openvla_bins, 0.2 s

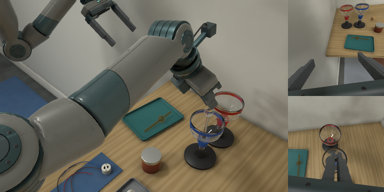R 172 16 691, 47 47 74, 49 56 -67, 7. L -83 -238 1038, 68 73 8, -53 56 -64, 128. Camera 690, 0 -76 -65

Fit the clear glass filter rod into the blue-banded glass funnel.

128 136 134 128 128 128 0 128 128 128 128 128 128 255
